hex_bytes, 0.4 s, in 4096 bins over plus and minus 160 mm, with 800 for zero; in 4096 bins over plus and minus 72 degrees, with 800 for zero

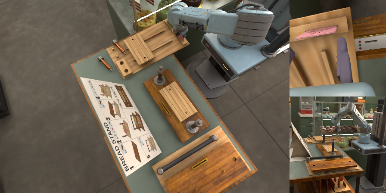R 180 765 619, 30 94 17, 50 0 -86, 72. Base. Camera 853, -5 95 32, 100 5 0

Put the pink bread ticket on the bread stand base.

7787F494E8057FF7F3000800800800
